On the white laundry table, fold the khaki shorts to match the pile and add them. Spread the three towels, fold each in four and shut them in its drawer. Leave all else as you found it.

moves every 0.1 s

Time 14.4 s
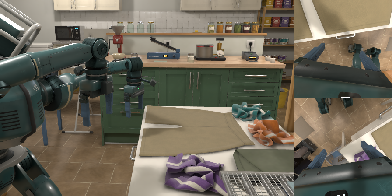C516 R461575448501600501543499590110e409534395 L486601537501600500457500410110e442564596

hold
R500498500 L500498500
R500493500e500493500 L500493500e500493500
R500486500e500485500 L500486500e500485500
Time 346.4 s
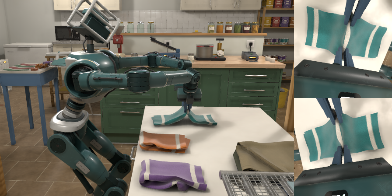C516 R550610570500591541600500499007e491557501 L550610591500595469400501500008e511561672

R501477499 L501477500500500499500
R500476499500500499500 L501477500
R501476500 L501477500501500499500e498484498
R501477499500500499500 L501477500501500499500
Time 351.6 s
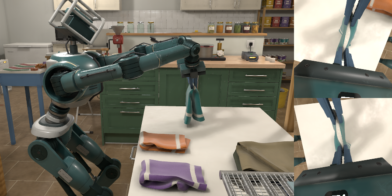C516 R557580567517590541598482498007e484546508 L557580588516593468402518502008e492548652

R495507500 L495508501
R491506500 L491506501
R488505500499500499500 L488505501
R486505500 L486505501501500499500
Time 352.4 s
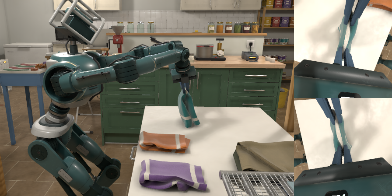C516 R547585568521589540598478498007e480546496 L547585588520593469402522502008e491551663

R485506500500500498500 L485507501500500498500
R485506501500500498500 L485507502e496499512
R484506501500500498500 L485506502500500499500
R485506500 L485506501500500498500
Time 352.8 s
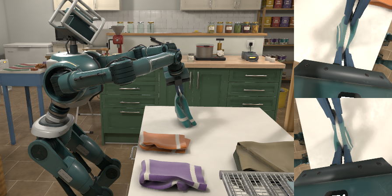C516 R541588568523589540597476498007e477547491 L541588589522592469403524502008e489551669

R485507500500500498500 L485508501500500498500
R485508500 L485508501500500498500
R486508500500499498500 L486508501
R487508500 L487508501500500498500
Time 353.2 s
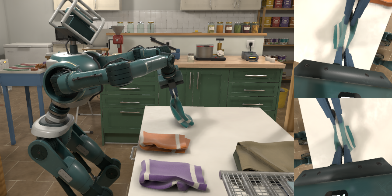C516 R533591568526588541596473498007e474547486 L534592589525591468404527502008e487553673

R487509501499500498500 L487509502
R488510500499500497500 L487509502500500498500
R488510500500500497500 L488510501500500497500
R488511500500500498500e495499494 L488511501
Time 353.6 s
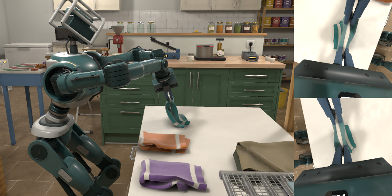C516 R528595569528587540595470498007e472548483 L529595589528591468405530502008e486555677

R488511500500500498500 L489511501501500498500
R489511500500500498500 L489511501500500497500e497499505
R489512500500500498500 L488511501500500497500e497501506
R489512500500500498500 L489511502e498505505
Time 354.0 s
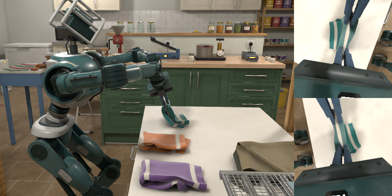C516 R523601569532586540594466498007e471548481 L523601590532589468406534502008e485556679

R488511500499500498500 L489512501500500498500e498505505
R489511500499500497500 L489512501500500497500e498503504
R489511500500500497500 L489511501
R489512500500500498500 L490512501500500498500
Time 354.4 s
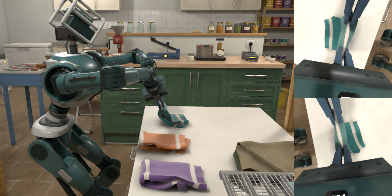C516 R518606569535585540593463498007e470550479 L518606590534588468407537502008e484558681

R490512500500500498500 L490512501501500497500
R490512500500500498500 L489511502
R489512500500500497500 L489512501500500498500
R489511500 L490512501500500497500
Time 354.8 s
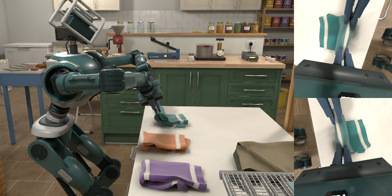C516 R513611570538583540592460498007e469552478 L514611590538587468408540502008e483560682

R490511500499500498500 L490511501
R490511500499500497500 L490511501500500498500
R490510500500500497500 L490511502500500497500
R491509500500500498500 L490509502
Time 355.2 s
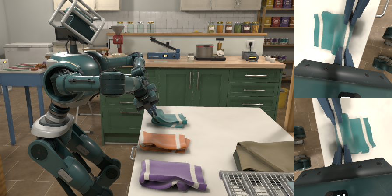C516 R509616570540582540590457498007e469555477 L510616590540586468410543502008e483563683

R491509500500500498500 L491508501501500498500
R490509500499500498500 L491509501501500497500
R490508499499500497500 L490508501500500497500
R491507500500500497500 L490507502500500498500
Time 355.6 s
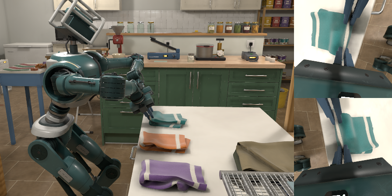C516 R505620570543581540588453498007e469558476 L505620591544584468412547502008e483566683

R491506500500500498500 L492506501500500498500
R495504499 L495504501
R498502499
hold
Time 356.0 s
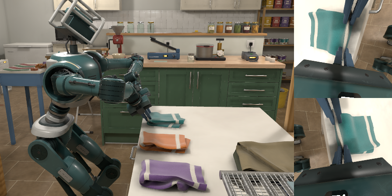C516 R502621570545580540587451498007e469560476 L502622591545583467412548502008e483567683

hold
R506495499500500502500e500491502 L507493500501500501500
R513489498500500503500 L513487500501499503500
R515485498499500503500 L515485500500499503500
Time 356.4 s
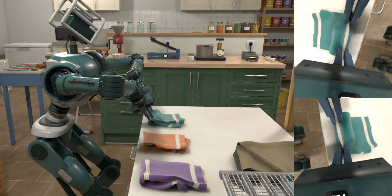C516 R505618570543581540589454498007e469557476 L506618591543585468411546502008e483565683

R515485499499500503500 L514485500500500503500
R514485499500500503500 L514485500500500503500e500487498
R513485498500500503500 L514485500500500503500
R513485498500501503500 L514485500501500502500
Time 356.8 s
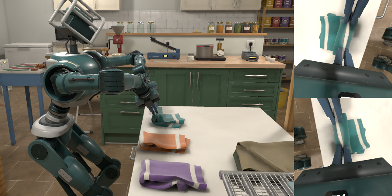C516 R510613570539583540591458498007e469552477 L511613590539586468409542502008e483561683

R513485499500501503500 L513485500501500502500
R513485499499500503500 L512485500500500503500
R512485499499500502500 L512485500500499503500
R511486499500500502500 L512486500500499503500
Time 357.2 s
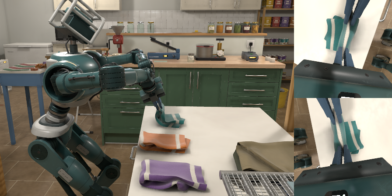C516 R516606569536584540592462498007e469549478 L517606590535588468407538502008e484558682

R511486498500500503500 L512486499500500502500
R512486499500500503500 L511486500501500502500
R511486499500500503500 L511486500501500503500
R511486499500500503500 L512485500500500503500
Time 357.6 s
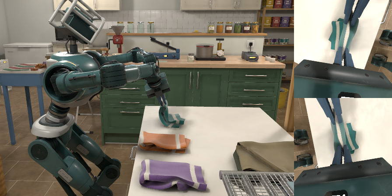C516 R521600569532586540594466498007e470548480 L521600590532589468406534502008e484555680

R512485499499500503500 L512485500500500503500
R510487499499500504500 L510487500500500504500
R506490499500500504500 L507490500500500503500
R501494499500500501500 L501494500
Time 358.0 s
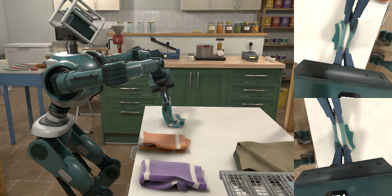C516 R524596569528587540595470498007e471547482 L525596590528591468405530502007e485554678

R494498500500500499500 L494498501500500499500
R486500500500500498500e493494495 L486499502500499498500
R480500500500500498500 L479500502500500498500e494494508
R472500501500500498500 L473501502500500498500
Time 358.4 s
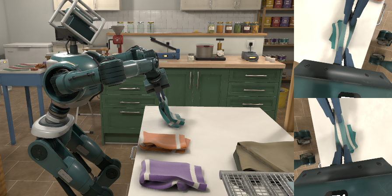C516 R519596569530586541595468498007e469545480 L519596590530590468405533502007e484553680

R469501501499500498500 L470501502501500498500
R480501500 L480501502
L493499501500500500500
hold
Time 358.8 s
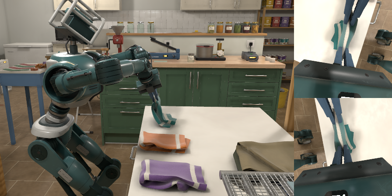C516 R511596570532586540594466498007e467544478 L511596590532589468406535502008e482552682

hold
R499499499
hold
hold
hold
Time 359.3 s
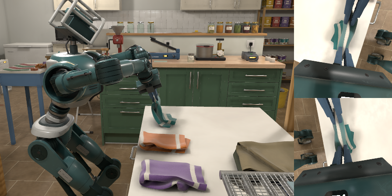C516 R510596570532586540594466498007e467544478 L511596590532589468406534502008e482552682

R509492499500500501500 L509492500500500501500
R518484498500500502500 L518484500500500502500
R521482498500500503500 L522482499501500502500
R521483499 L522483499501499502500
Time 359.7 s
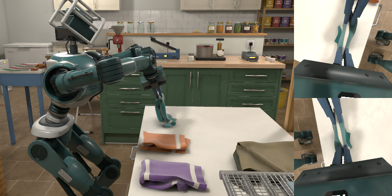C516 R516591569530586541595468498007e468543479 L517591590530590468405532502007e483551680

R522484498499500502500 L522483499500499502500
R522484498500500503500 L521484500500500502500
R521484499 L521484500500500502500
R521485498499500502500 L522484499500500502500
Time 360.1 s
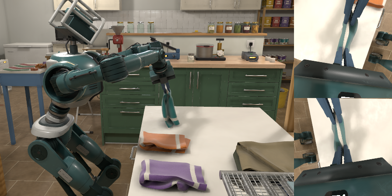C516 R526584569527587541596471498007e471542484 L526584590527591468404529502007e485549676

R521484498 L522484499500500502500
R521485499500500502500 L522485499e504492487
R521486499 L522485499501500501500e503491487
R522487498500500502500 L521487499500500502500e504493485
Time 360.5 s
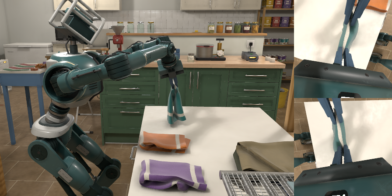C516 R535578568525588540596474499007e474541489 L535578589524592468404526502007e487546670

R522490498 L522491499
R522494499500501501500 L523493499500499501500
R522497499500501500500 L523496499500499500500
R523498498500500499500 L523498499500500498500
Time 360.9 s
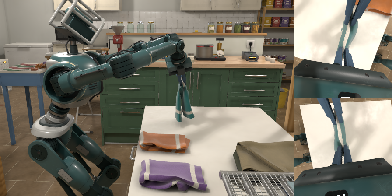C516 R544575568524588540597475498007e478542496 L545575588523592468403525502007e489546664

R524499499499500498500 L524499499
R524500499499500497500 L524500499500500498500
R524500498500500497500 L524500499500500497500
R524500498500500498500 L524500499500500497500
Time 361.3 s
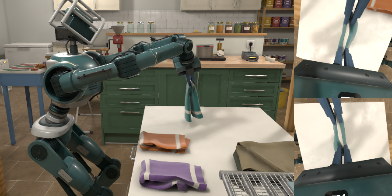C516 R554575567526588540596472498007e481543502 L554576588525591468404527502007e491546657

R524501499500500498500 L525501499500499497500
R523501499500500497500 L524501499500499497500
R514501499 L515500499
hold
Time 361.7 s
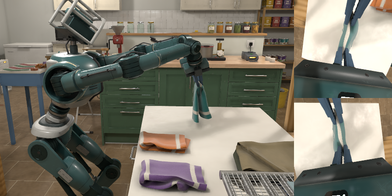C516 R564576566528587540595470498007e484545510 L564576587528591468405530502007e492547650

R501499500
hold
hold
hold
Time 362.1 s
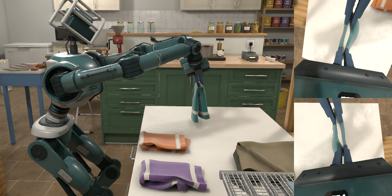C516 R564576567529587540595469498007e484545510 L565576587529590468405531502007e492547650

hold
hold
hold
hold
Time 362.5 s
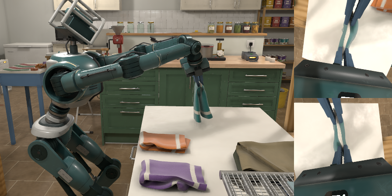C516 R564576567529587540595469498007e484545510 L564576587529590468405531502007e492547650

hold
hold
hold
hold
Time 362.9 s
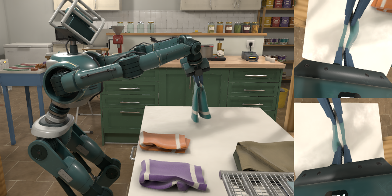C516 R564576566529587540595469498007e484545510 L564576587529590468405531502007e492547650

hold
hold
hold
hold
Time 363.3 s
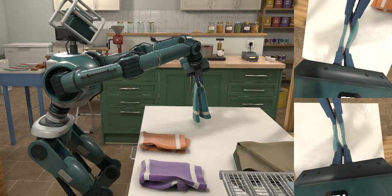C516 R564576566529587540595469498007e484545510 L564576587529590468405531502007e492547650

hold
hold
hold
hold
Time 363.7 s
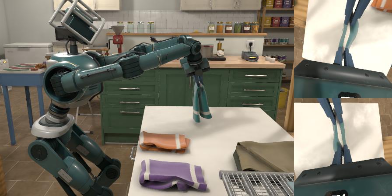C516 R564576566529587540595469498007e484545510 L564576587529590468405531502007e492547650

hold
hold
hold
hold
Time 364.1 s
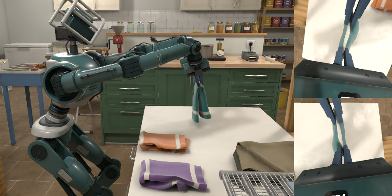C516 R564576566529587540595469498007e484545510 L564576587529590468405531502007e492547650

hold
hold
hold
hold
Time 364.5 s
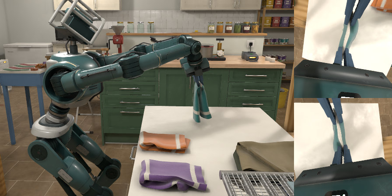C516 R564576566529587540595469498007e484545510 L564576587529590468405531502007e492547650

hold
hold
hold
hold
R507503505500500497500 L507503506500500497500
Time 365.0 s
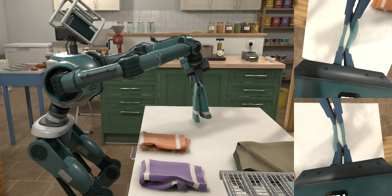C516 R564576567529587540595469498007e484545510 L564576587529590468405531502007e492547650

R513505510500500494500 L514505511500500494500e499501509
R512507510499500493500 L514507511500500493500
R508507506500500494500 L508507507500500493500
R501508502 L501509502
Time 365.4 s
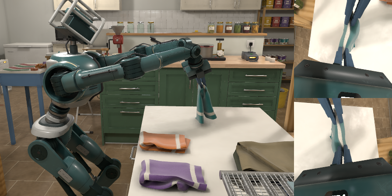C516 R569579570536584540592461498007e485547512 L569579591537587468408540502007e492549654

R496509500 L496509500
R492509499e498498489 L492509499500500501500
R490508498 L489508499
R488505498500500501500 L488506498500500501500
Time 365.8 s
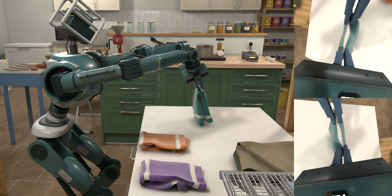C516 R565583570537584540592461498007e484547507 L566583591537587468408539502007e492550658

R488504497 L488504498
R487503497 L487503498
R485503497 L486503498500500501500
R485502497500500501500 L486503498
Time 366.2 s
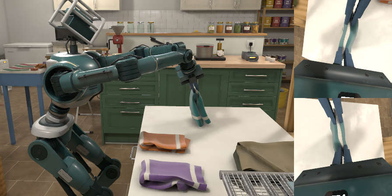C516 R559585569536584540592462498007e482546501 L560585590536588468408538502007e491551662

R485502496 L485502497
R485502496 L485502497
R485502496 L485502497
R485503496 L485503497500500501500
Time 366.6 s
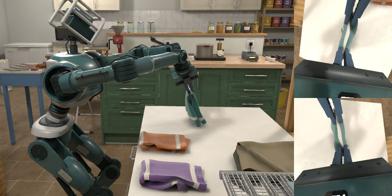C516 R552585567535585540593462498007e479546495 L553586588535588468408538502007e490551665

R486503496 L486503497e497496506
R486502496 L486502497
R485502496 L485502497
R486502497 L485502498501500500500
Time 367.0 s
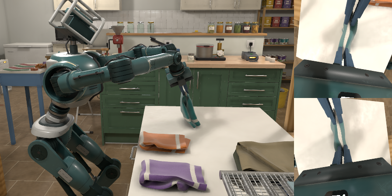C516 R546587566535585540593462498007e476545490 L546587587535588468407537502007e489550668

R486503497 L486502498
R486503497 L486503498
R486503497 L486504498
R486504498 L486504499
